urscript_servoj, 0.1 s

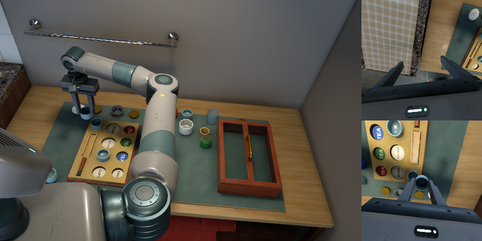R joints 84 22 -84 79 -97 92 79, 698 -112 107, 1 0 -100, 38 92 0, 46. L joints 99 42 -82 90 -83 104 -130, 648 275 280, 0 0 -100, 0 -100 0, 128. Torso joints 687. Base. Camera -227 -185 1015, 64 -24 -73, -27 -96 8
servoj([1.4616, 0.3923, -1.4734, 1.3795, -1.6893, 1.6001, 1.3727]) # right
rq_move(164) # right
servoj([1.7220, 0.7315, -1.4288, 1.5746, -1.4564, 1.8108, -2.2768]) # left
rq_move(0) # left
set_torso([0.687])
set_base([0.000, 0.000, 0.0000])

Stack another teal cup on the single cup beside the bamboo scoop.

servoj([1.4551, 0.4716, -1.4703, 1.4578, -1.6805, 1.6082, 1.3717]) # right
rq_move(184) # right
servoj([1.7217, 0.7313, -1.4293, 1.5734, -1.4573, 1.8106, -2.2779]) # left
set_base([0.000, 0.000, 0.0002])
